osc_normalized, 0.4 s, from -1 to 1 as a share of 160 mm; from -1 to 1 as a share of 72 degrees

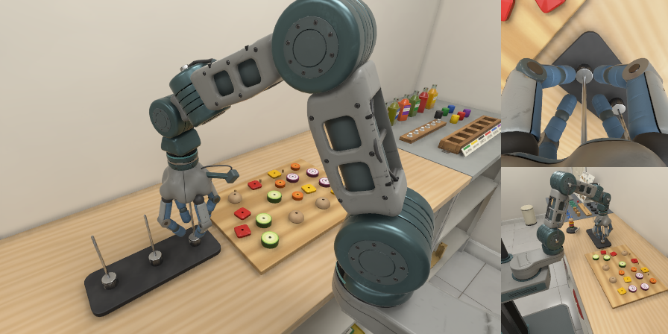R 577 147 74, 0 0 -100, -1 100 0, 38, tips 0 -29 157, 29 0 157, 0 28 157, -29 0 157. Base. Camera 115 343 516, 67 -53 -52, -62 -78 -1

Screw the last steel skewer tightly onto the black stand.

[-0.006, -0.010, -0.043, 0.125, -0.100, 0.092, 0.52, 0.000, 0.000, 0.000, 0.000, 0.000, 0.000, 0.000, 0.000, 0.000, 0.000, 0.000, 0.000, 0.000, 0.000, 0.000]
